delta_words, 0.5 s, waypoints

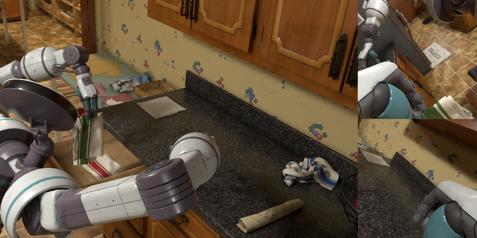R 152 898 1332, 10 95 30, 30 -31 90, 40, tips 21 28 153, 30 88 155, 6 88 155. L -327 842 1567, 6 100 4, -59 0 81, 0, tips 24 -46 153, 32 -65 155, 9 -62 155. Base. Camera 1957, 3 47 88, 100 -6 0

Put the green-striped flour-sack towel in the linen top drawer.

R right 0 tipaway 0 close 1t500501500i500500500m500500500 L left 3 down 111 near 19 tipaway 0t502467485i496521490m498512493 B500500500
